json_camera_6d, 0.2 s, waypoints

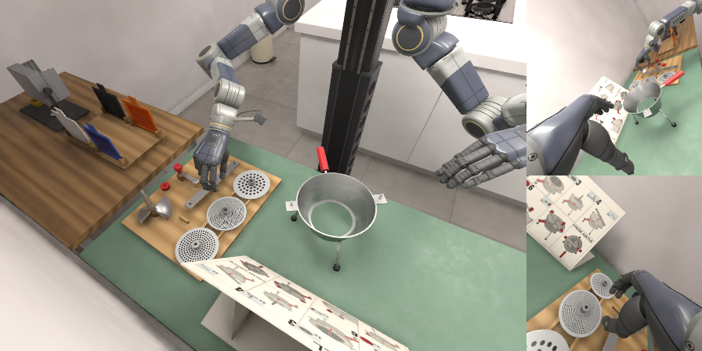R -127 15 761, -5 81 59, -36 54 -76, 42, tips 15 19 124, 24 75 125, 6 76 125, -10 40 66, -21 39 59. L 401 0 544, -28 66 69, 94 6 33, 96, tips 15 12 123, 21 -106 124, 4 -106 125, -13 -107 122, -28 -104 102. Base. Camera 710, -5 -65 -76
{"right": {"position": [-0.127, 0.015, 0.761], "rotation": [0.932, 0.249, -0.264, -0.359, 0.536, -0.764], "gripper": 0.042, "thumb": [0.015, 0.019, 0.124], "index": [0.024, 0.075, 0.125], "middle": [0.006, 0.076, 0.125], "ring": [-0.010, 0.040, 0.066], "little": [-0.021, 0.039, 0.059]}, "left": {"position": [0.401, 0.000, 0.544], "rotation": [-0.182, -0.745, 0.642, 0.941, 0.057, 0.333], "gripper": 0.096, "thumb": [0.015, 0.012, 0.123], "index": [0.021, -0.106, 0.124], "middle": [0.004, -0.106, 0.125], "ring": [-0.013, -0.107, 0.122], "little": [-0.028, -0.104, 0.102]}, "base": [0.000, 0.000, 0.000]}

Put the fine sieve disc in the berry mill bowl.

{"right": {"position": [-0.118, 0.044, 0.759], "rotation": [0.936, 0.234, -0.262, -0.349, 0.540, -0.766], "gripper": 0.042, "thumb": [0.015, 0.018, 0.124], "index": [0.024, 0.075, 0.125], "middle": [0.006, 0.076, 0.125], "ring": [-0.010, 0.040, 0.066], "little": [-0.021, 0.039, 0.059]}, "left": {"position": [0.402, 0.000, 0.544], "rotation": [-0.181, -0.740, 0.648, 0.940, 0.063, 0.335], "gripper": 0.096, "thumb": [0.015, 0.012, 0.123], "index": [0.021, -0.106, 0.124], "middle": [0.004, -0.106, 0.125], "ring": [-0.013, -0.107, 0.122], "little": [-0.028, -0.104, 0.102]}, "base": [0.000, 0.000, 0.000]}
